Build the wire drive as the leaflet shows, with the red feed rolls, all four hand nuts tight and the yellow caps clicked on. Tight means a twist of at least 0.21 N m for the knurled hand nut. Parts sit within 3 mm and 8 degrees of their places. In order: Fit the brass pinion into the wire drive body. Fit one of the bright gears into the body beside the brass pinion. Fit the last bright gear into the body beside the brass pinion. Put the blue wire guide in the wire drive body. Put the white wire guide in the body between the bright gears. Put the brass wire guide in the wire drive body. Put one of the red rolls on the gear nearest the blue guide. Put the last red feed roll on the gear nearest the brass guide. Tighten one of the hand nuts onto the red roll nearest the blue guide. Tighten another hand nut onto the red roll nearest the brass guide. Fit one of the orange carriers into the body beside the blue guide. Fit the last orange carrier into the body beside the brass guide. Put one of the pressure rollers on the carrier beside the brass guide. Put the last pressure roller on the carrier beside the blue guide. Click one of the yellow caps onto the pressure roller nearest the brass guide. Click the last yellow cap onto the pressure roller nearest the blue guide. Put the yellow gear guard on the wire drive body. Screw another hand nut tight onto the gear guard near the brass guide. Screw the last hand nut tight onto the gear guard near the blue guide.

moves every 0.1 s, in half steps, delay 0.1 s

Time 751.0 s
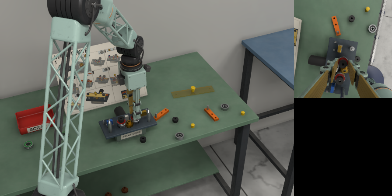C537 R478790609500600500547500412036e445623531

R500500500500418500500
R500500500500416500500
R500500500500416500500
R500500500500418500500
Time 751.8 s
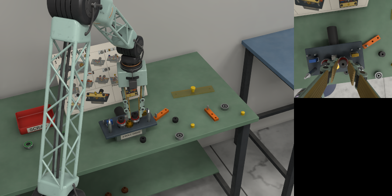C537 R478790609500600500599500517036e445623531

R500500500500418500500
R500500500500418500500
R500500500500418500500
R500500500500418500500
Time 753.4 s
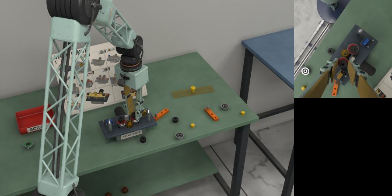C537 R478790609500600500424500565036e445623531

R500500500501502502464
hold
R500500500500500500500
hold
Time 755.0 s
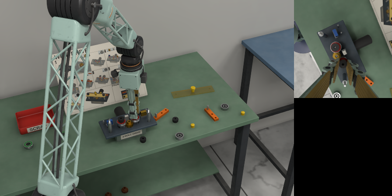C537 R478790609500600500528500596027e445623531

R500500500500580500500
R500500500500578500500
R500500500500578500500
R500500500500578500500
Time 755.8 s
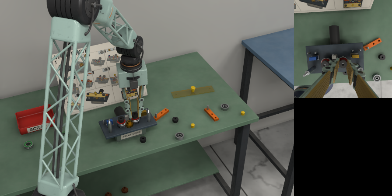C537 R478790609500600500600500509027e445623531

R500500500500578500500
R500500500500578500500
R500500500500580500500
R500500500500578500500
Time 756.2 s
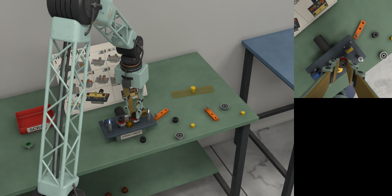C537 R478790609500600500587500451027e445623531

R500500500500578500500
R500500500500580500500
R500500500500580500500
R500500500500578500500
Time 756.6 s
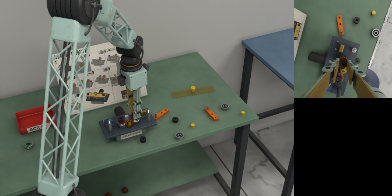C537 R478790609500600500544500410027e445623531

R500500500500578500500
R500500500500578500500
R500500500500578500500
R500500500500580500500
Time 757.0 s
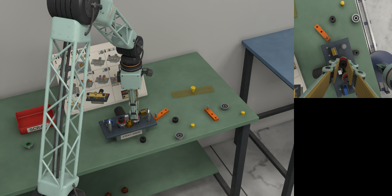C537 R478790609500600500486500401027e445623531

R500500500500580500500
R500500500500578500500
R500500500500578500500
R500500500500578500500
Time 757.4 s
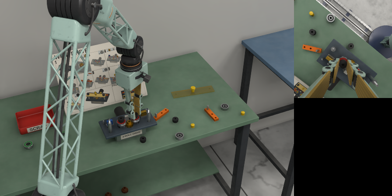C537 R478790609500600500433500426027e445623531

R500500500500580500500
R500500500500580500500
R500500500500578500500
R500500500500578500500
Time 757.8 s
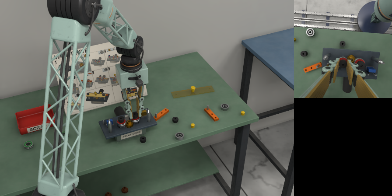C537 R478790609500600500403500477027e445623531

R500500500500562500500
R500500500500530500500
hold
hold
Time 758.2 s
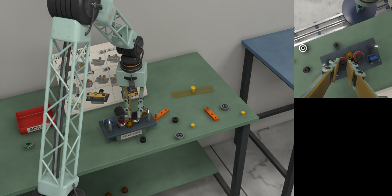C537 R478790609500600500401500512027e445623531

R500500500500500500515
R500500500500500500509
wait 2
R500500500500494500500
R500500500500466500500
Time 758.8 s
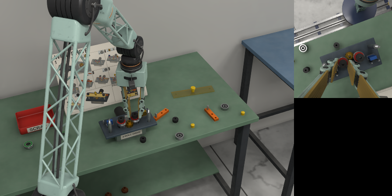C537 R478790609500600500401500512036e445623531

R500500500500434500500
R500500500500418500500
R500500500500416500500
R500500500500416500500
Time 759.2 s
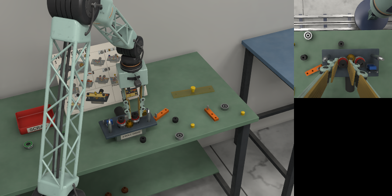C537 R478790609500600500404500471036e445623531

R500500500500418500500
R500500500500418500500
R500500500500418500500
R500500500500416500500
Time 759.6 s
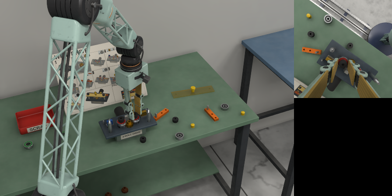C537 R478790609500600500439500420036e445623531

R500500500500418500500
R500500500500418500500
R500500500500418500500
R500500500500418500500
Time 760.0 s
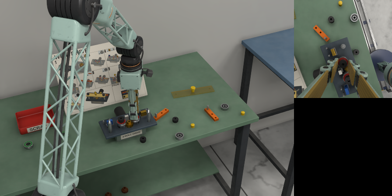C537 R478790609500600500498500400036e445623531

R500500500500418500500
R500500500500418500500
R500500500500416500500
R500500500500416500500
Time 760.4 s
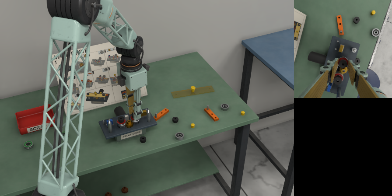C537 R478790609500600500557500418036e445623531

R500500500500418500500
R500500500500418500500
R500500500500418500500
R500500500500418500500
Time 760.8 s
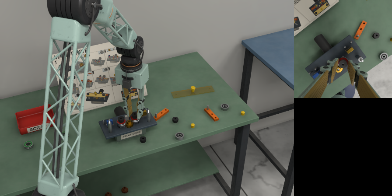C537 R478790609500600500594500467036e446623531

R500500500499418498500
R500500500499416498500
R500500500500416500500
R500500500500418500500
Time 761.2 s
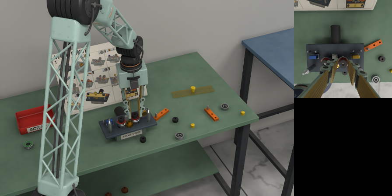C537 R478790609500600500596500529036e445623531

R500500500500418500500
R500500500500418500500
R500500500500418500500
R500500500500418500500
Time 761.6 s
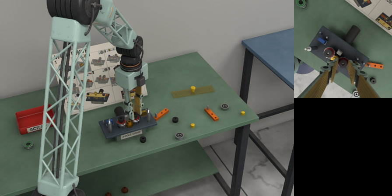C537 R478790609500600500560500580036e445623531

R500500500500418500500
R500500500500418500500
R500500500500418500500
R500500500500416500500
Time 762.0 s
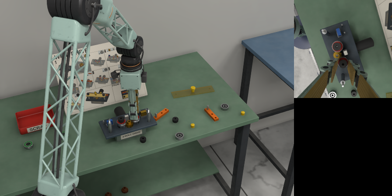C537 R478790609500600500502500600036e445623531

R500500500500416500500
R500500500500418500500
R500500500500424500500
R500500500500452500500
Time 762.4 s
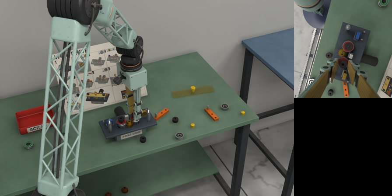C537 R478790609500600500443500582036e445623531

R500500500500484500500
hold
R500500500500502500464
hold
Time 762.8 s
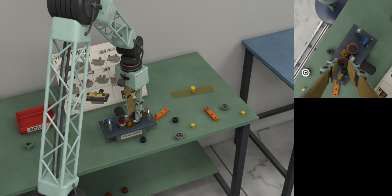C537 R478790609500600500427500568036e445623531

R500500500500500500500
hold
hold
hold
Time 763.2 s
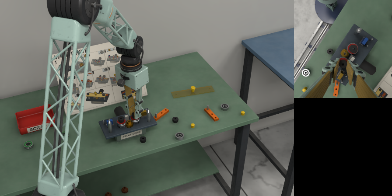C537 R478790609500600500427500568027e445623531

R500500500500506500500
R500500500500534500500
R500500500500562500500
R500500500500576500500
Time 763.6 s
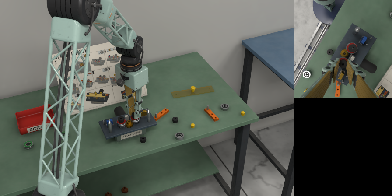C537 R478790609500600500434500576027e445623531

R500500500500580500500
R500500500500580500500
R500500500500578500500
R500500500500578500500
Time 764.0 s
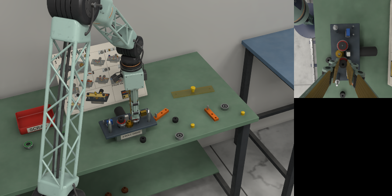C537 R478790609500600500487500599027e445623531

R500500500500578500500
R500500500500578500500
R500500500500580500500
R500500500500580500500
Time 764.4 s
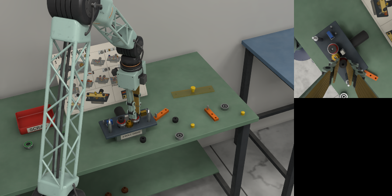C537 R478790609500600500545500589027e445623531

R500500500500578500500
R500500500500578500500
R500500500500578500500
R500500500500580500500
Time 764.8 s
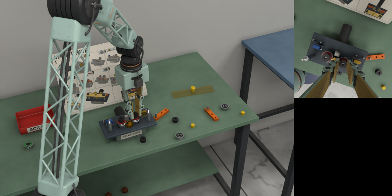C537 R478790609500600500588500548027e445623531

R500500500500580500500
R500500500500578500500
R500500500500578500500
R500500500500578500500
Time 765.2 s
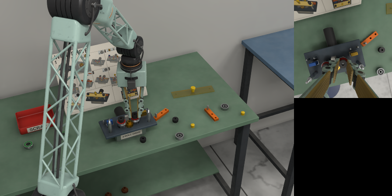C537 R478790609500600500600500490027e445623531

R500500500500580500500
R500500500500580500500
R500500500500578500500
R500500500500578500500
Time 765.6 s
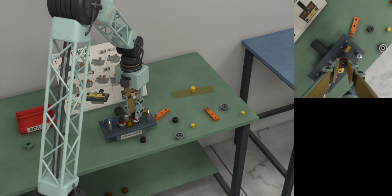C537 R478790609500600500577500436027e446623531

R500500500500578500500
R500500500500580500500
R500500500500580500500
R500500500500578500500
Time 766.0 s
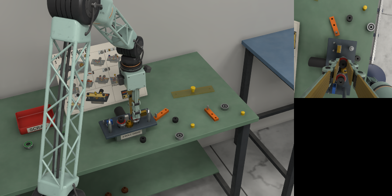C537 R478790609500600500527500404027e446623531

R500500500500578500500
R500500500500578500500
R500500500500578500500
R500500500500578500500
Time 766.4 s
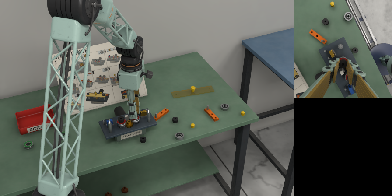C537 R478790609500600500468500405027e446623531

R500500500500580500500
R500500500500580500500
R500500500500578500500
R500500500500578500500
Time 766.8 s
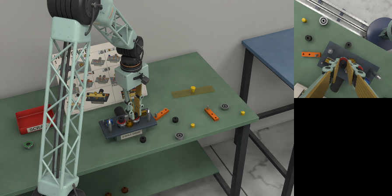C537 R478790609500600500420500439027e445623531

R500500500500578500500
R500500500500580500500
R500500500500574500500
R500500500500546500500
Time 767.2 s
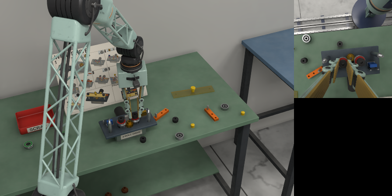C537 R478791609500600500400500495027e445623531

hold
hold
hold
R500500500500500500515
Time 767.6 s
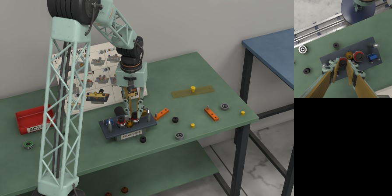C537 R478791609500600500401500515027e445623531

R500500500500500500509
hold
hold
R500500500500480500500
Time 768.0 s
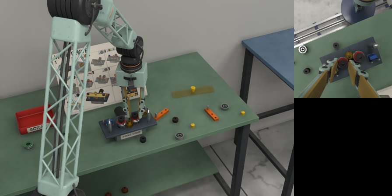C537 R478791609500600500401500515036e445623531

R500500500500448500500
R500500500500424500500
R500500500500418500500
R500500500500418500500
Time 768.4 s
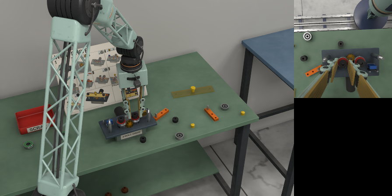C537 R478791609500600500403500474036e445623531

R500500500500416500500
R500500500500416500500
R500500500500418500500
R500500500500418500500
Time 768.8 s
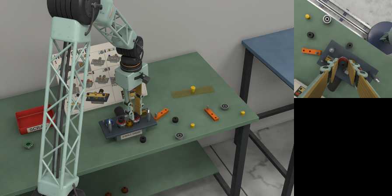C537 R478791609500600500437500422036e445623531

R500500500500416500500
R500500500500418500500
R500500500500418500500
R500500500500418500500
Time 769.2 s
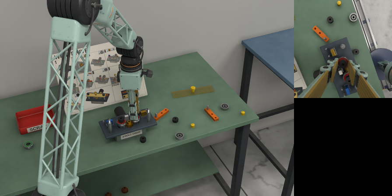C537 R478791609500600500495500400036e445623531

R500500500500418500500
R500500500500418500500
R500500500500418500500
R500500500500418500500
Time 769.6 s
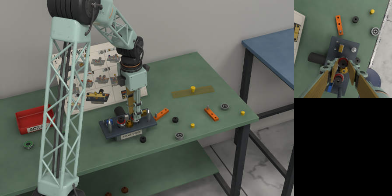C537 R478791609500600500555500416036e446623531

R500500500500416500500
R500500500500416500500
R500500500499418498500
R500500500499418498500
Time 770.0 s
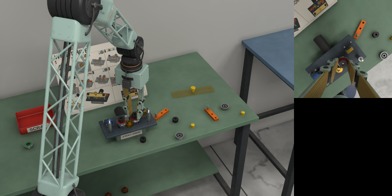C537 R478791609500600500594500465036e446623531

R500500500500418500500
R500500500500418500500
R500500500500418500500
R500500500500418500500
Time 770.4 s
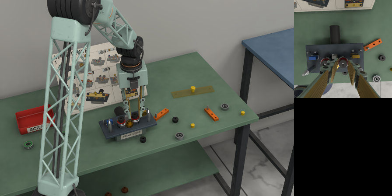C537 R478791609500600500597500526036e445623531

R500500500500418500500
R500500500500418500500
R500500500500416500500
R500500500500416500500
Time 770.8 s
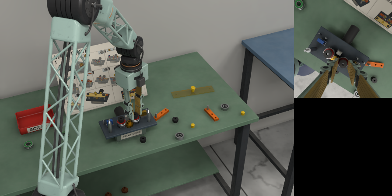C537 R478790609500600500563500578036e445623531

R500500500500418500500
R500500500500418500500
R500500500500418500500
R500500500500418500500
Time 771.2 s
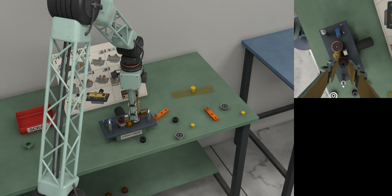C537 R478791609500600500505500600036e446623531

R500500500500418500500
R500500500500416500500
R500500500500416500500
R500500500500436500500
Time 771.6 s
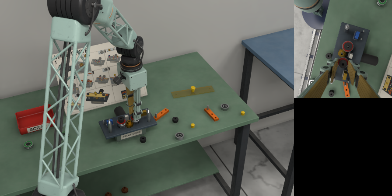C537 R478790609500600500445500583036e446623532

R500500500500470500500
hold
hold
R500500500500502500464
